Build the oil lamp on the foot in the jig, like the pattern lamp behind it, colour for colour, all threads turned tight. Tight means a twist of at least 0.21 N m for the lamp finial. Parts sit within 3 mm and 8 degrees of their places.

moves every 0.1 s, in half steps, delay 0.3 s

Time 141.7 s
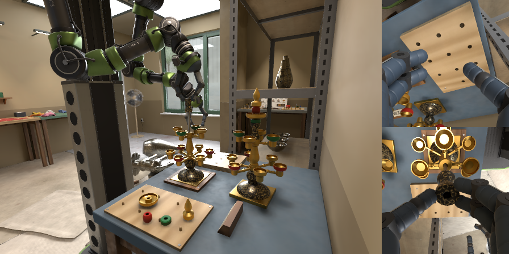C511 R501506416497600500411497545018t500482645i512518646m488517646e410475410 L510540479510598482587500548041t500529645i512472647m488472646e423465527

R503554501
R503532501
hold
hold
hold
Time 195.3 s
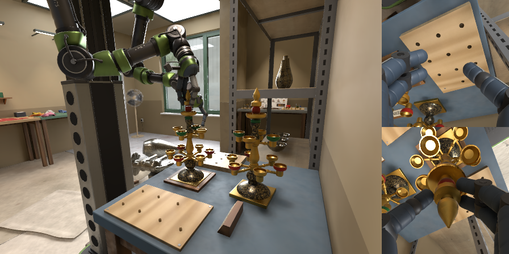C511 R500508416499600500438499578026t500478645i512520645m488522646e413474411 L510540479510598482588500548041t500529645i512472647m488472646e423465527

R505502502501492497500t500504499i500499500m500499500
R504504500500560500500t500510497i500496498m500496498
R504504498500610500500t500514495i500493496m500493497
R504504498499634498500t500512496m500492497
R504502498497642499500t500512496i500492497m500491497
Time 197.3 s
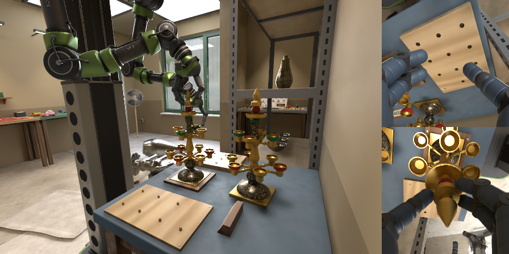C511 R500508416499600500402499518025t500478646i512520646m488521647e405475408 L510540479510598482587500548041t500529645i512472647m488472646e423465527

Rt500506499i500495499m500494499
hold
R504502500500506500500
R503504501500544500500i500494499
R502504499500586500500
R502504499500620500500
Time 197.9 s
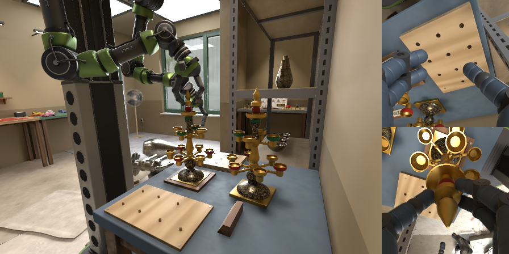C511 R500508416500600500401500511022t500480644i512519646m488520646e404475408 L510540479510598482587500548041t500529645i512472647m488472646e423465527

R504504498500636500500
R504504498498642501500
R504504498497640499500t500506498i500496499m500495499
R504502498497618499500t500502500i500499500m500498500
R504502498497582499500t500499500i500501500m500501500
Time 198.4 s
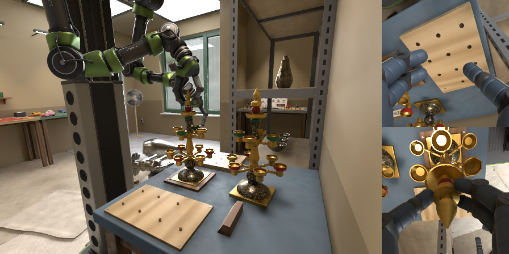C511 R500508416499600501421499561022t500480645i512518646m488519646e409475410 L510540479510598482587500548041t500529645i512472647m488472646e423465527

R506504500498510501500t500497500i500502500m500502500
R506504500500440500500t500497500
R507504501501390502500m500501499
R505504502500366500500i500500499
R505502502499358498500
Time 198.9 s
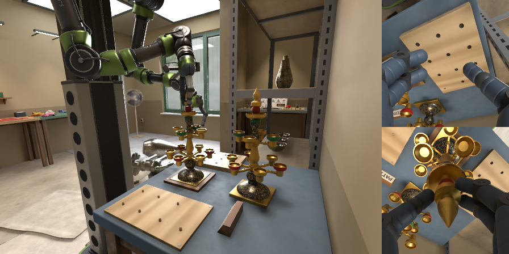C511 R500508415500600500478500598025t500479645i512520646m488522647e419473412 L510540479510598482587500548041t500529645i512472647m488472646e423465527

R505502502499360498500t500503500i500498500m500496500
R507502501500384496500i500498501
R507502501500420496500
R505502502501492497500m500500499
R503504501500560500500t500506498i500496499m500496499
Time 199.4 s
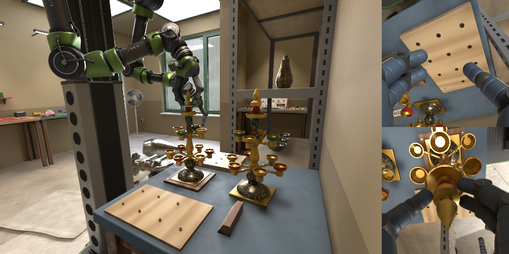C511 R500508415498600500408498540026t500478645i512520646m488521646e406475409 L510540479510598482588500548041t500529645i512472647m488472646e423465527

R504504500500610500500t500511496i500493497m500492497
R504504498498634501500t500507497i500496498m500495499
R504502498497642499500t500507498
R504502498497640499500t500505498i500498499m500497499
R504502498497618499500t500501500i500499500m500499500
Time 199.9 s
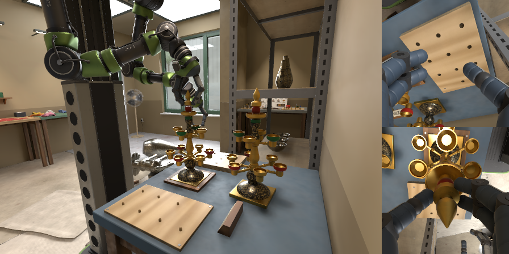C511 R500508416499600501411499545022t500479645i512518646m488519646e407475409 L510540479510598482587500548041t500529645i512472647m488472646e423465527

R504502500497582499500t500499500i500499500m500500499
R506502500498510501500t500497500i500501500m500501500
R507502501498440501500i500501500
R507502501500390500500t500498500
R505504502500366500500
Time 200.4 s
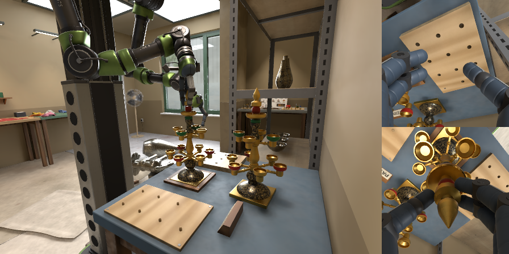C511 R500508415500600500476500597023t500480645i512519646m488521646e419473412 L510540479510598482587500548041t500529645i512472647m488472646e423464527

R505504502500358500500
R505502502499360498500t500502501i500498500m500497501
R507502501500384496500t500503501
R507502501500420496500
R506502500501492497500t500502499i500498499m500499499
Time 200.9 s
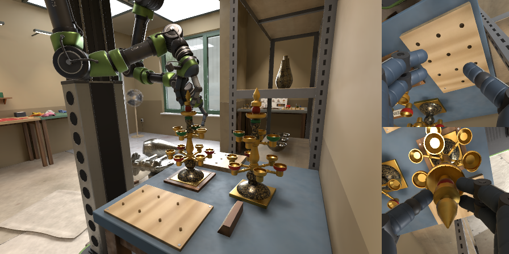C511 R500508416498600500423498564027t500477644i512521646m488522646e410475410 L510540479510598482588500548041t500529645i512472647m488472646e423465527

R504504500500560500500t500506497i500494498m500495497
R504504498500610500500t500510496i500491497m500491497
R504504500499634498500t500510496m500491497
R504502498497642499500t500509497i500493498
R504502498497640499500t500505499i500496499m500495499
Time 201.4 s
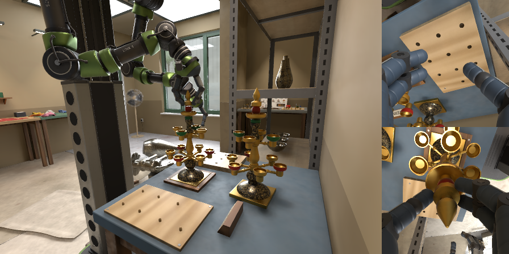C511 R500508416499600500405499530023t500479645i512518646m488520646e406475409 L510540479510598482587500548041t500529645i512472647m488472646e423465527

R504502498497618499500t500502500i500499500m500498500
R506502500497582499500t500499500i500501500m500501500
R506502500498510501500t500497500i500502500m500502500
R506502500498440501500
R507504501501390502500
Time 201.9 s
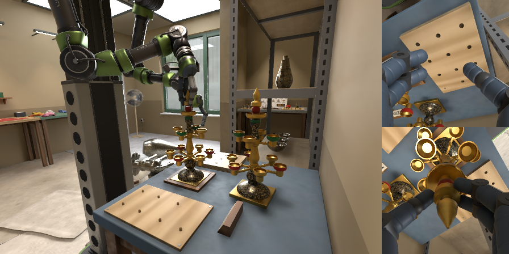C511 R500508416500600501465499594022t500479645i512518646m488520646e417474412 L510540479510598482587500548041t500529645i512472647m488472646e423465527

R505504502500366500500t500501500
R505502502500358500500t500501500i500499499
R505502502499360498500t500502501i500498500m500496500
R507502501500384496500t500499501i500500501m500499500
R507502501500420496500t500502499i500498500m500497499
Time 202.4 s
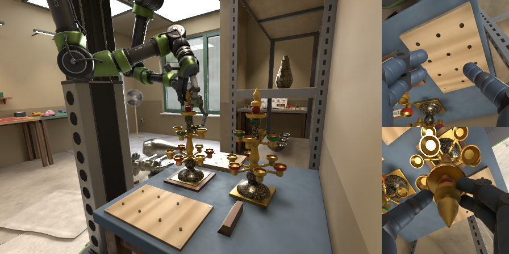C511 R500508415498600500438499578027t500477645i512521646m488522647e413474411 L510540479510598482588500548041t500529645i512472647m488472646e423465527

R504502500501492497500t500507497i500495498m500495498
R504504498500560500500t500510496i500493497m500493497
R504504498500610500500t500506498i500495498m500495498
R504504498498634501500t500507498m500494498
R504502498497642499500m500494499
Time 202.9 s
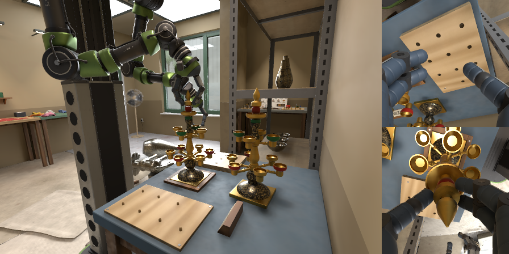C511 R500508416499600500403499525023t500479644i512519646m488520646e406475409 L510540479510598482587500548041t500529645i512472647m488472646e423465527

R504502498497640499500t500505499i500497499m500495499
R504502498497618499500t500501500i500499500m500498500
R504502500497582499500t500499500i500501500m500501500
R504502500497510499500t500498500
R507504501500440500500
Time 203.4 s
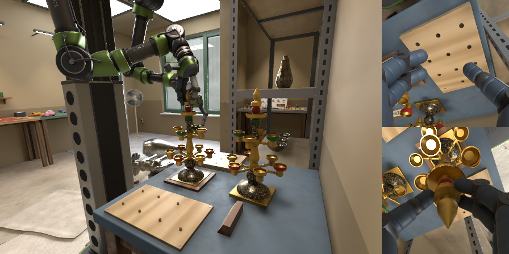C511 R500508415499600501450499587022t500480644i512518645m488520646e414474411 L510540479510598482587500548041t500529645i512472647m488472646e423465527

R507504501500390500500
R505504502500366500500t500501500
R505502502500358500500t500501500
R505502502499360498500t500501501i500498501m500501500
R507500501500384496500i500500501m500498499
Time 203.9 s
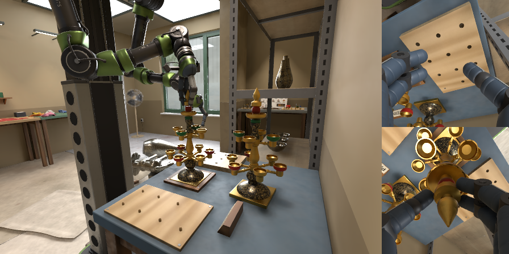C511 R500508415499600500454499589026t500478644i512521646m488522646e415474411 L510540479510598482588500548041t500529645i512472647m488472646e423465527

R507502501500420496500t500506498i500496499m500495498
R507502501499492498500t500511496i500493497m500491497
R504504500500560500500
R504504500500610500500t500510497i500493498m500491498
R504502498499634498500
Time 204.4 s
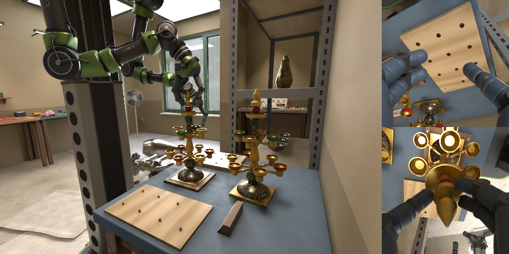C511 R500508416499600500403499523024t500479645i512519646m488520646e405475408 L510540479510598482587500548041t500529645i512472647m488472646e423465527

R504502498497642499500m500491498
R504502498497642499500t500507498i500495499m500493499
R504502500497620499500t500502499i500498499m500498499
R504502500497582499500t500499500i500501500m500501500
R506502500498510501500t500498500i500502500m500501500
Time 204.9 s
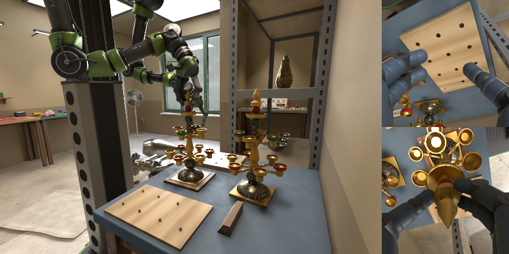C511 R500508415499600501434499575021t500480644i512517645m488519646e412474410 L510540479510598482587500548041t500529645i512472647m488472646e423465527

R506504500498440501500
R506504500498390501500
R504504500500366500500i500499499m500500499
R504502500500358500500
R505502502499360498500t500501501i500498500m500501500
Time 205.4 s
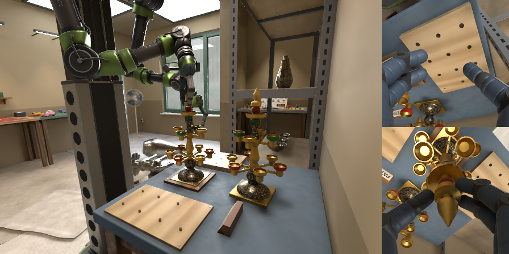C511 R500508415500600500468500595025t500478644i512520646m488521646e418474412 L510540479510598482587500548041t500529645i512472647m488472646e423465527

R507502501498384496500i500500501m500499501
R507502501500414496500t500506499i500497500m500496500
R507502501501448497500t500511496i500493498m500491498
hold
Rt500511496i500491497m500490497
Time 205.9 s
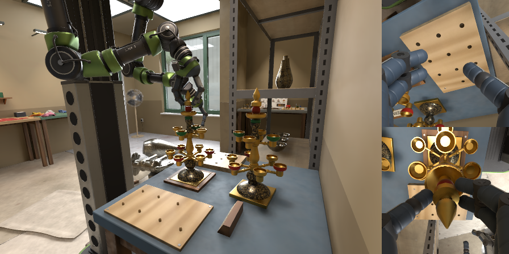C511 R500508415498600500406499533026t500478645i512519646m488522646e406475409 L510540479510598482588500548041t500529645i512472647m488472646e423465527

Ri500492498
hold
hold
hold
hold
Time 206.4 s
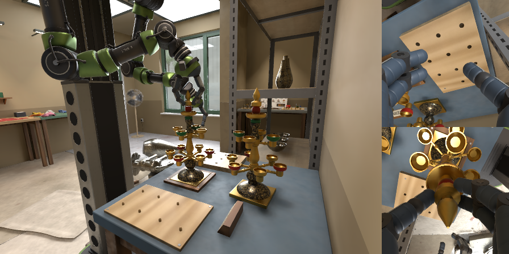C511 R500508416500600500401500511021t500481644i512518646m488520646e404475408 L510540479510598482587500548041t500529645i512472647m488472646e423465527

hold
R505500502
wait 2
R505502502500544500500
R503502501500588500500
R503502501500624500500
R504502500497638499500
R504500500497644499500
R504500500497642499500t500508498i500494498m500493498
R506500500497620499500t500503499i500498499m500497499
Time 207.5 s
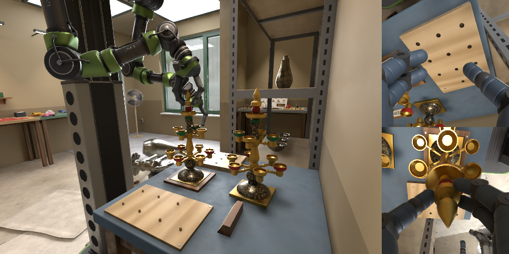C511 R500508415499600501410499544021t500480644i512517646m488520646e407475409 L510540479510598482587500548041t500529645i512472647m488472646e423464527

R506500500497584499500t500499500i500501500m500501500
R507502501497512499500t500498500i500502500m500502500
R507502501498442501500t500498500m500502500
R507504501498392501500i500501500
R504504500498368501500t500499500
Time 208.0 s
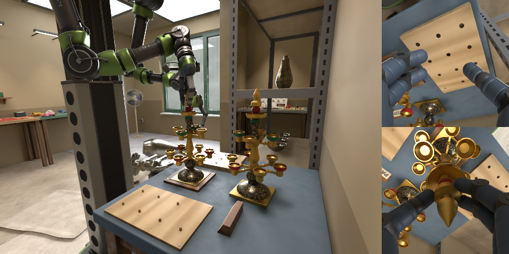C511 R500508415500600501475499597023t500480645i512519646m488521646e419473412 L510540479510598482587500548041t500529645i512472647m488472646e423465527

R504504500500358500500
R504502500500360500500t500502501i500501500m500497500
R506502500501384497500t500502500i500498500m500498500
R506504500500422496500t500507498i500494499m500495499
R504504500499492498500t500511496i500490498m500492498
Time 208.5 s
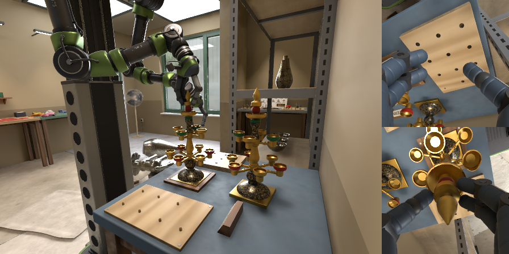C511 R500508416498600500423499564027t500477645i512521646m488523646e410475410 L510540479510598482587500548041t500529645i512472647m488472646e423464527

R503504501499560498500t500506498i500494498m500494498
R504504498500610500500t500507498i500493498m500493498
R504504498500634500500
R504504498497644499500t500509497i500493498m500493498
R504504500497640499500t500507498i500495499m500495499
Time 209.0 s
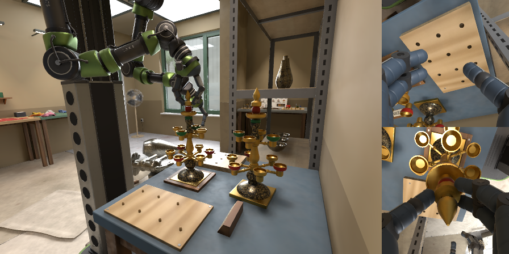C511 R500508416499600500405499530022t500480644i512519646m488520646e406475409 L510540479510598482587500548041t500529645i512472647m488472646e423465527

R504502500497618499500t500502500i500498500m500498500
R504502500497580499500t500499500i500501500m500501500
R506504500498510501500t500497500i500502500m500502500
R506504500498440501500
R507504501500390500500
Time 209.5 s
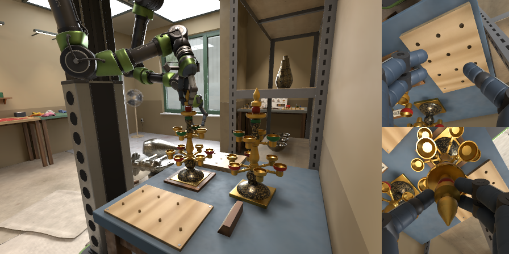C511 R500508416500600501465499594022t500480644i512519646m488520646e417474412 L510540479510598482587500548041t500529645i512472647m488472646e423465527

R505504502500366500500
R505502502500358500500
R505502502499360498500t500502501i500497500m500497500
R507502501501384497500t500503501
R507502501500422496500m500497500
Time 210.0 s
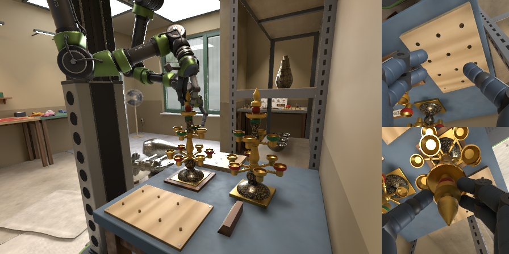C511 R500508416499600500437499578027t500477645i512521647m488522646e413474411 L510540479510598482587500548041t500529645i512472647m488472646e423465527

R506502500501492497500t500502499i500498499
R504504498499560498500t500506497i500494498m500495498
R504504498500610500500t500510496i500490497m500491497
R504504498498634501500t500510496
R504502500497642499500t500507498i500494498m500493498
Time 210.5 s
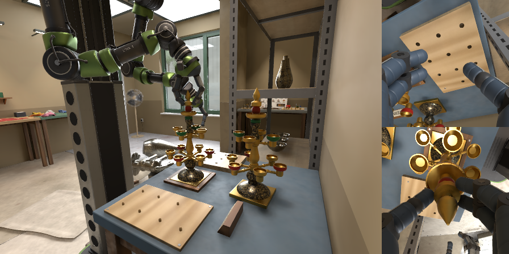C511 R500508416499600500402499521024t500479646i512520647m488520647e405475408 L510540479510598482587500548041t500529645i512472647m488472646e423465527

R504502500497640499500t500505499i500496499m500495499
R504502500497618499500t500502500i500499500m500498500
R506502500497582499500t500499500i500501500m500501500
R506504500498510501500t500498500i500502500m500502500
R506504500500440500500t500498500
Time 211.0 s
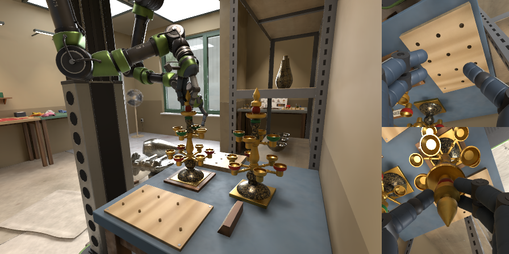C511 R500508416499600501458499591022t500480645i512518646m488520646e417474412 L510540479510598482587500548041t500529645i512472647m488472646e423465527

R507504501500390500500t500498500
R505504502500366500500t500499500
R505502502500358500500i500499499
R505502502499360498500t500503501i500497500m500497500
R507502501500384496500t500501500i500498500m500498500
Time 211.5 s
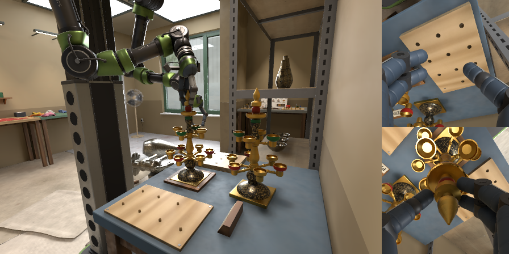C511 R500508415499600500453499589027t500477645i512521647m488522646e415474411 L510540479510598482587500548041t500529645i512472647m488472646e423465527

R507502501500420496500t500505499i500495499m500495499
R506502500499492498500t500509496i500492497m500493497
R504504498500560500500t500511496i500491497m500491497
R504504498500610500500t500511496i500490497m500490497
R504504498499634498500
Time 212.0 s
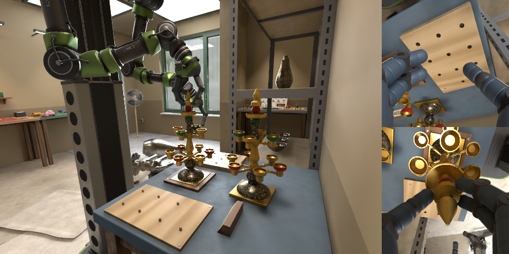C511 R500508416499600500403499523024t500479645i512520647m488520646e405475409 L510540479510598482587500548041t500529645i512472647m488472646e423465527

R504502498497642499500
R504502498497640499500t500508498i500494498m500493498
R504502500497618499500t500503499i500498499m500498499
R506502500497582499500t500499500i500501500m500501500
R506502500498510501500t500498500i500502500m500502500
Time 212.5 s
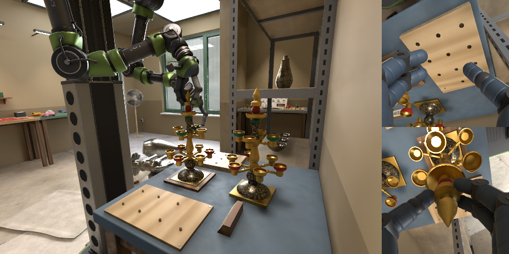C511 R500508416499600501434499575021t500480644i512518646m488519646e412474410 L510540479510598482587500548041t500529645i512472647m488472646e423465527

R507502501500440500500t500498500
R507504501500390500500
R505504502500366500500
R505504502500358500500
R505502502499360498500t500502501i500497500m500497500
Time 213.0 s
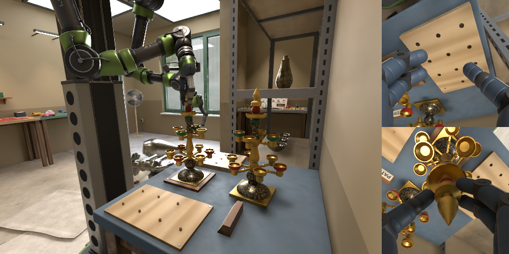C511 R500508415500600500469500595026t500479644i512521646m488522646e418474412 L510540479510598482588500548041t500529645i512472647m488472646e423465527

R507502501500384496500t500501500i500499500m500498500
R507502501500420496500t500506499i500495499m500495499
R506502500499492498500t500510496i500492497m500492497
R504504498500560500500t500510496
R504504498500610500500t500510496i500490497m500490497
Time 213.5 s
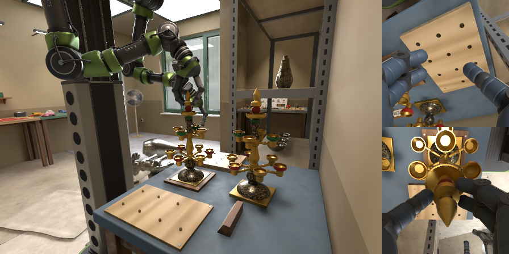C511 R500508416498600500406499533025t500478645i512520646m488521646e406475409 L510540479510598482588500548041t500529645i512472647m488472646e423465527

R504502498499634498500t500510497i500491498
R504502500497642499500
R504502500497640499500t500507498i500494498m500493498
R504502500497618499500t500503499i500498499m500498499
R506502500497582499500t500499500i500501500m500501500
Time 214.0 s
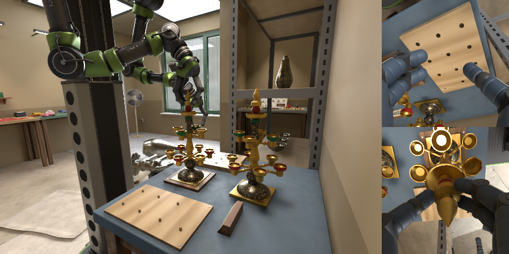C511 R500508416499600501421499561021t500480644i512518646m488519646e409475410 L510540479510598482587500548041t500529645i512472647m488472646e423465527

R506502500498510501500t500498500i500502500m500502500
R506504500500440500500
R507504501500390500500
R505504502500366500500
R505502502500358500500i500499499
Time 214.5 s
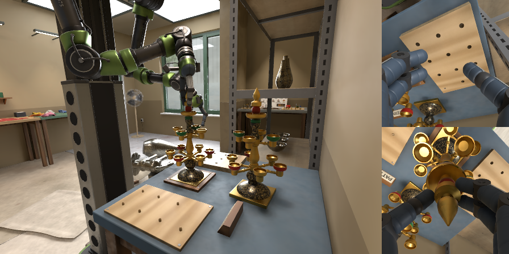C511 R500508415500600500478500598024t500479644i512520646m488521646e419473412 L510540479510598482587500548041t500529645i512472647m488472646e423465527

R505502502499360498500t500501501i500501500m500497500
R507502501501382497500t500501500i500499500m500499500
R507502501500412496500t500506499i500495499m500495499
R507502501500448496500t500510497i500491498m500492498
R504504500499474498500t500508497i500493498m500493498
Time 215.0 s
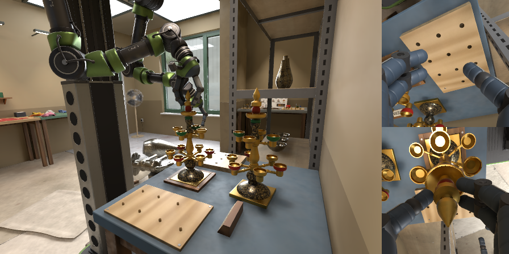C511 R500508416498600500413498548026t500478644i512521646m488521646e408475409 L510540479510598482588500548041t500529645i512472647m488472646e423464527

Rt500506498
Rm500493498
Ri500493498
Rt500507498
R504504500500508500500t500509497i500491498m500491497
